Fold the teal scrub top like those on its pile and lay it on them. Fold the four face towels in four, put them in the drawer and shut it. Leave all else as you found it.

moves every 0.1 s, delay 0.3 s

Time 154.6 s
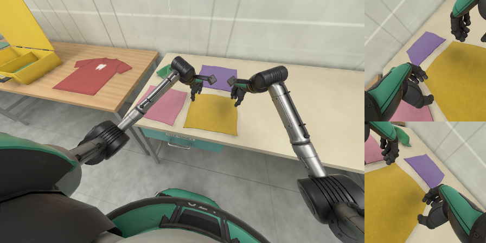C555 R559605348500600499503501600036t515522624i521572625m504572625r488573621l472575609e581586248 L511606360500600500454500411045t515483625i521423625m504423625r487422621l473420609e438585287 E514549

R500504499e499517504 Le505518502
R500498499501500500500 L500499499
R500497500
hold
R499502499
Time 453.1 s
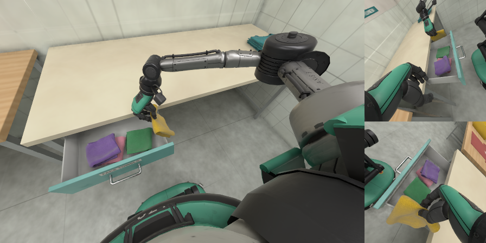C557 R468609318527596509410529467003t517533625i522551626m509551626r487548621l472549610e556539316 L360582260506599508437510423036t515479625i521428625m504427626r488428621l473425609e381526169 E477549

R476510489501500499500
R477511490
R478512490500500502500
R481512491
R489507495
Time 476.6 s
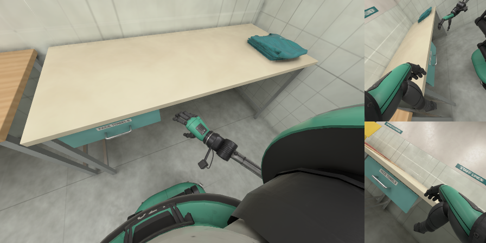C557 R506619318449572547447431548080t515499624i521594626m504594625r487595621l473595607e602580228 L360582260506599508437510423079t515500625i521406626m504406626r488405621l472404607e381526168 E477549

hold
hold
R500499500
hold
hold
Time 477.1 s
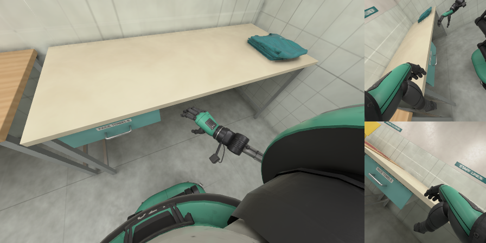C557 R512617320449573546446432550080t515499624i521594626m504594625r487595621l473595607e606575230 L360582260506599508437510423079t515500625i521406626m504406626r488405621l472404607e381526168 E477549

hold
hold
hold
hold
hold
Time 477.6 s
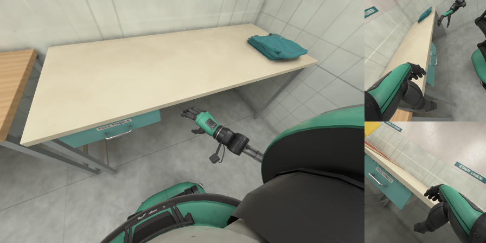C557 R512617320450573546446432550080t515499624i521594626m504594625r487595621l473595607e606575229 L360582260506599508437510423079t515500625i521406626m504406626r488405621l472404607e381526168 E477549

hold
hold
hold
hold
hold
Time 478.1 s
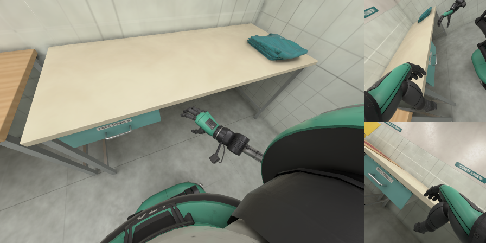C557 R512617320450573546446432550080t515499624i521594626m504594625r487595621l473595607e606575229 L360582260506599508437510423079t515500625i521406626m504406626r488405621l472404607e381526168 E477549

done
